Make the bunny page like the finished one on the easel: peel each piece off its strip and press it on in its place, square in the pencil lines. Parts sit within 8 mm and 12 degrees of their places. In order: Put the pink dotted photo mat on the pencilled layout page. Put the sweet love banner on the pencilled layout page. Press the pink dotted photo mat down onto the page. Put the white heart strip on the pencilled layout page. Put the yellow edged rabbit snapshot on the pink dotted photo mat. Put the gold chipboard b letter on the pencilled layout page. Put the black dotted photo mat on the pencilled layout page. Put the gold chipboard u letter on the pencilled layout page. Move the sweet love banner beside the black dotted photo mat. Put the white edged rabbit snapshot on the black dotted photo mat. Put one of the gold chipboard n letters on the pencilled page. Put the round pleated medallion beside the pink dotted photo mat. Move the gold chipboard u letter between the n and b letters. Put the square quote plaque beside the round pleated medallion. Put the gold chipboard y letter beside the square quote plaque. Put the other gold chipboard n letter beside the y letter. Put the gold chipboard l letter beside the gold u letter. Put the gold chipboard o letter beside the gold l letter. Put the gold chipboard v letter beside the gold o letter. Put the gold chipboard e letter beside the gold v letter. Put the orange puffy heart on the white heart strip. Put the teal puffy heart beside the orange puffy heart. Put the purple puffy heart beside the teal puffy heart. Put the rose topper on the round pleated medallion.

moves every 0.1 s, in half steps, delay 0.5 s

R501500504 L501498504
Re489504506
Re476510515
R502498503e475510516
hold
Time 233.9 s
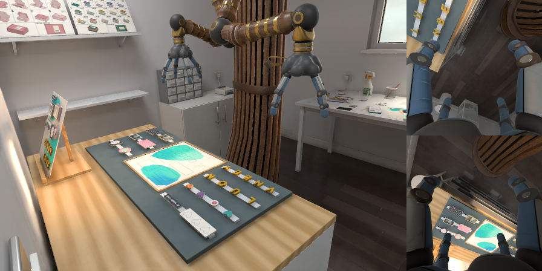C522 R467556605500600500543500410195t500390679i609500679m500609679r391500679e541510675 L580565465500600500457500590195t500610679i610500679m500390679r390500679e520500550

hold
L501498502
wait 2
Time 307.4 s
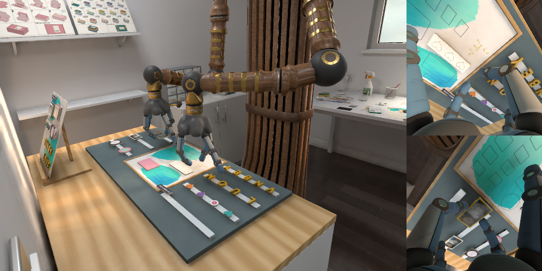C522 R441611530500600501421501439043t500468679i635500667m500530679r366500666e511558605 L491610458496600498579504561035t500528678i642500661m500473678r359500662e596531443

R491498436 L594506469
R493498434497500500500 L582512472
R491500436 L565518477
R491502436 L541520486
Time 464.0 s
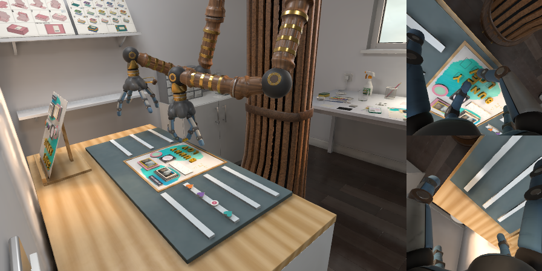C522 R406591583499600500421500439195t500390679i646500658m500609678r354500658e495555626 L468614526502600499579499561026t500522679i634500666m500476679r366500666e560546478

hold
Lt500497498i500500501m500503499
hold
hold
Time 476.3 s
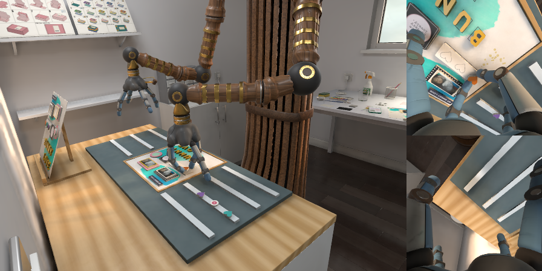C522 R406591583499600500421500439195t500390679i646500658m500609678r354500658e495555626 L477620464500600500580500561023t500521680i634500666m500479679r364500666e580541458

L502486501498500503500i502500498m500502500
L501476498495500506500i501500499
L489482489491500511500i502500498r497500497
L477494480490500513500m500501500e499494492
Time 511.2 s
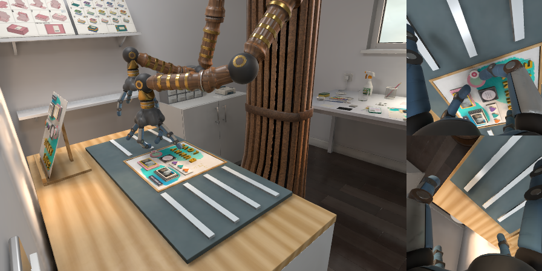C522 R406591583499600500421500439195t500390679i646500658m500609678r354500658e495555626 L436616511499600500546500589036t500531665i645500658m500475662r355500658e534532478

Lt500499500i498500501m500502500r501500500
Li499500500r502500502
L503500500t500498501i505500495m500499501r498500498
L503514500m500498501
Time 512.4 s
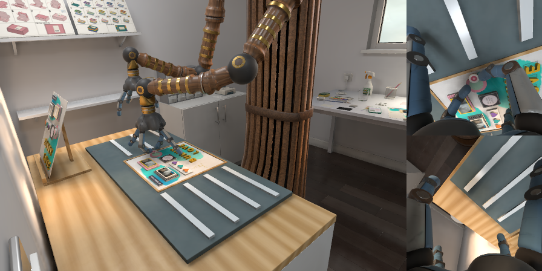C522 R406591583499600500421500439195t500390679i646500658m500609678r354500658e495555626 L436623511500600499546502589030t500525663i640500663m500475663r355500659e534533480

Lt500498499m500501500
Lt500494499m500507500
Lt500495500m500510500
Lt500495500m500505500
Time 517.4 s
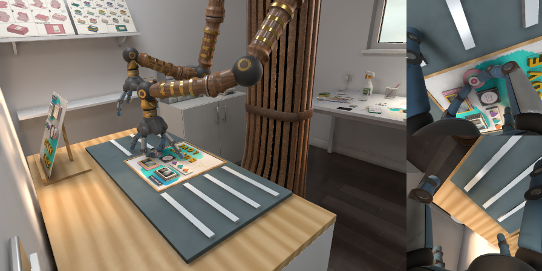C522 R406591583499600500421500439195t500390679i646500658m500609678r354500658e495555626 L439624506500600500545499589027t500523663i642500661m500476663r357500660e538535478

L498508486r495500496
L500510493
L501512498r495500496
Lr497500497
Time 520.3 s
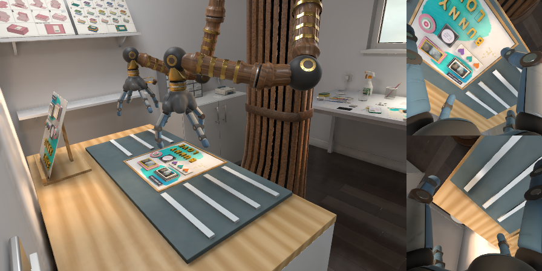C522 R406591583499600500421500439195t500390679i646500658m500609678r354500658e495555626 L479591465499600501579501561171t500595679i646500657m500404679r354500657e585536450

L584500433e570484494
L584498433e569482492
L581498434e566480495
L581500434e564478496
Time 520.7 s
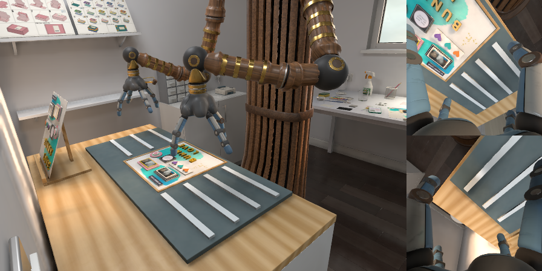C522 R406591583499600500421500439195t500390679i646500658m500609678r354500658e495555626 L497591450499600500579500561195t500609679i646500657m500390679r354500657e603535448

L578500434
L571498441
L558498454
L542498469
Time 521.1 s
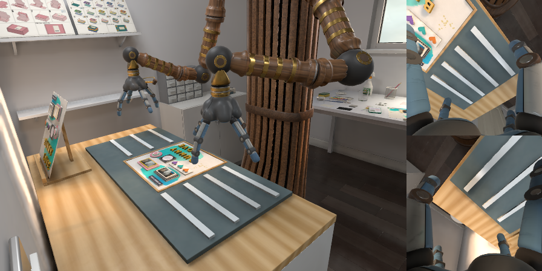C522 R406591583499600500421500439195t500390679i646500658m500609678r354500658e495555626 L517591433499600500579500561195t500610679i646500657m500390679r354500657e620531447

L522498484
L508498496
L502498501
hold
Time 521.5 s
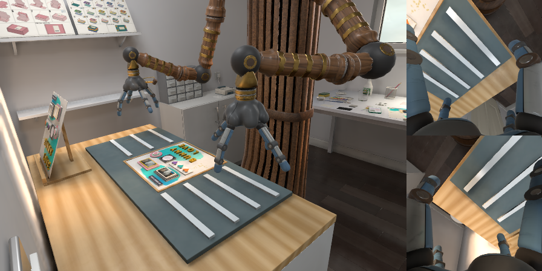C522 R406591583499600500421500439195t500390679i646500658m500609678r354500658e495555626 L530591421500600501579500561195t500610679i646500658m500390679r354500657e632527448

hold
hold
hold
L499498504
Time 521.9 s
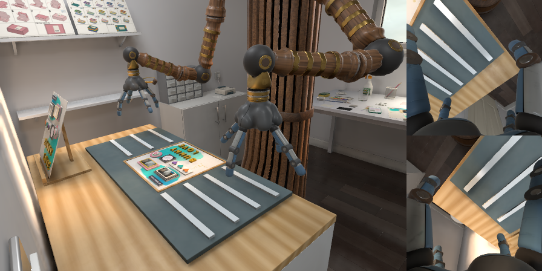C522 R406591583499600500421500439195t500390679i646500658m500609678r354500658e495555626 L535591417500600501579500561195t500610679i646500658m500390679r354500657e634526448

hold
hold
hold
hold
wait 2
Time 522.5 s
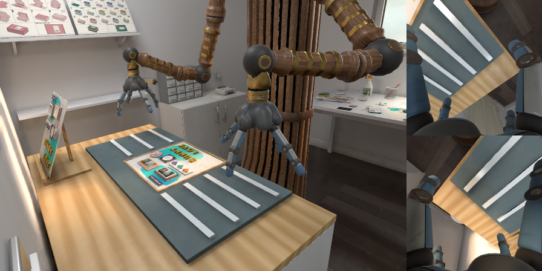C522 R406591583499600500421500439195t500390679i646500658m500609678r354500658e495555626 L534591418500600501579500561195t500610679i646500658m500390679r354500657e634527448

hold
hold
hold
hold
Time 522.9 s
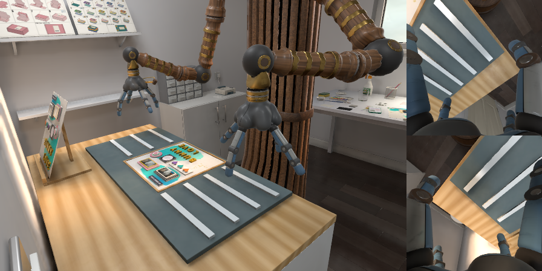C522 R406591583499600500421500439195t500390679i646500658m500609678r354500658e495555626 L534591418500600501579500561195t500610679i646500658m500390679r354500657e634527448

hold
hold
hold
hold
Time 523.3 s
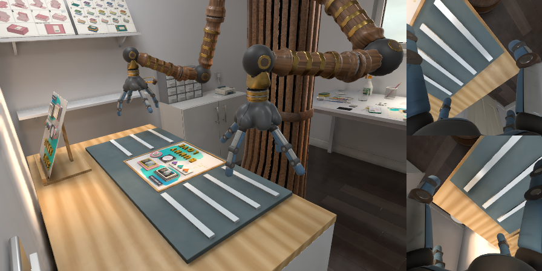C522 R406591583499600500421500439195t500390679i646500658m500609678r354500658e495555626 L534591418500600501579500561195t500610679i646500658m500390679r354500657e634527448

done
